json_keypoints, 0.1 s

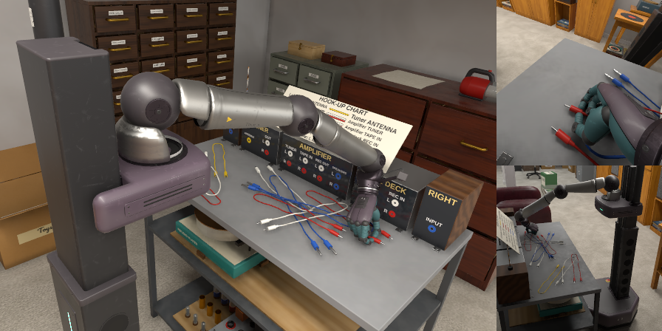R 596 -273 -4, 12 -40 -91, -99 -6 -10, 0, tips 18 36 105, 19 57 106, 6 43 71, -10 40 62, -21 39 56. Base. Camera -328 -666 697, 63 63 -46, 73 -68 6
{"arm": {"points": [581.4, -225.1, 105.2, 605.8, -272.7, -2.7, 585.9, -274.0, -4.8], "thumb": [17.8, 36.2, 104.7], "index": [18.6, 57.1, 106.3], "middle": [6.2, 43.4, 70.5], "ring": [-9.5, 39.9, 62.4], "little": [-20.7, 39.2, 56.2]}, "base": [0.0, 0.0, 0.000]}

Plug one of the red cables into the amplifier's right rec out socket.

{"arm": {"points": [581.2, -225.3, 107.3, 606.1, -272.8, -0.5, 586.2, -274.1, -2.7], "thumb": [19.5, 49.7, 98.3], "index": [21.6, 43.1, 98.5], "middle": [6.2, 43.4, 68.4], "ring": [-9.6, 39.9, 60.3], "little": [-20.7, 39.1, 54.2]}, "base": [-0.1, 0.2, 0.000]}
